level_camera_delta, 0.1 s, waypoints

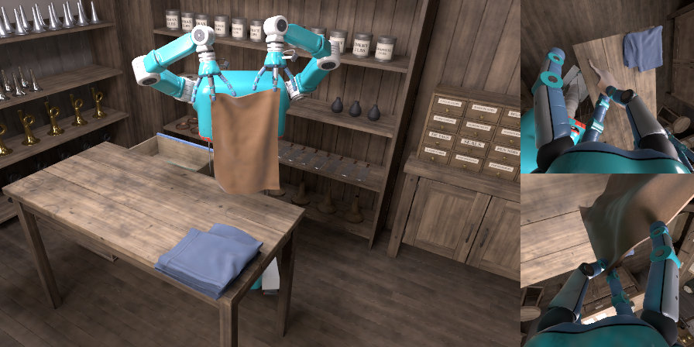R -156 467 1357, 17 95 -26, 4 -27 -96, 0, tips 0 -8 126, 76 0 122, 0 5 127, -75 0 122. L 67 433 1376, 2 95 -30, 5 -30 -95, 0, tips 0 5 125, 75 0 122, 0 -3 127, -75 0 122. Base. Camera 1774, 2 50 86, 100 -3 0

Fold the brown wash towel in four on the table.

R504467492496502513501t500533475i500500500m500455461r500500500 L509487492500500500500t500470476i500500500m500544461r500500500 B500500500
